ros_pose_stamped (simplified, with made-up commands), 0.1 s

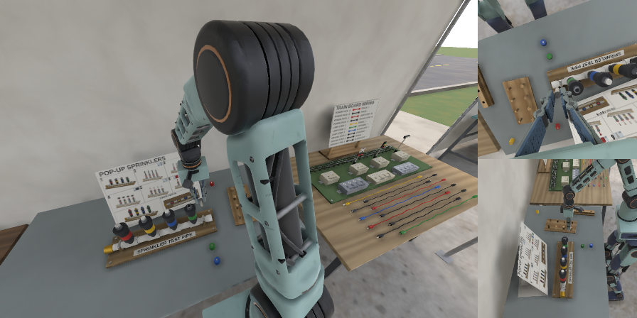R 437 116 232, 0 0 -100, 4 100 0, 16. Base. Camera 1 106 754, 74 -27 -62, -34 -94 0
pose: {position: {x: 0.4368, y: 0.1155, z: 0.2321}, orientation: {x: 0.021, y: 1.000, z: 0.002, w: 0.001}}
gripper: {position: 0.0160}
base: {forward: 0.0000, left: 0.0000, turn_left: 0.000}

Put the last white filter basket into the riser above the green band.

pose: {position: {x: 0.4548, y: 0.1537, z: 0.2431}, orientation: {x: 0.021, y: 1.000, z: 0.005, w: 0.002}}
gripper: {position: 0.0124}
base: {forward: -0.0001, left: -0.0001, turn_left: 0.000}
